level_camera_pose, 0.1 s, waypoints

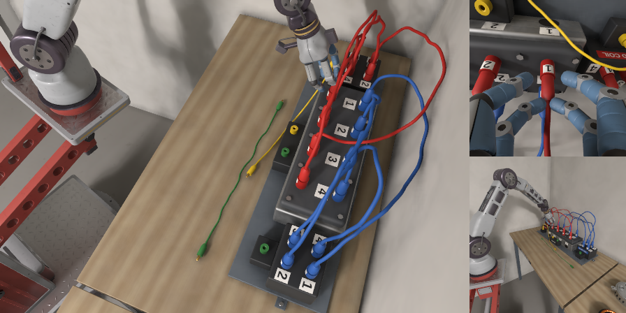R 239 679 657, 49 86 -13, 25 0 97, 33, tips 18 -25 146, 18 24 147, -18 10 144, -18 -10 144. Base. Camera 852, 0 85 53, 100 -1 0
R560670414549586487525500597033t500500500i500500500m500500500r500500500 B500500500

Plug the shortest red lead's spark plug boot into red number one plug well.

R560669414549587488525499597027t500504500i500496500m500506503r500494503
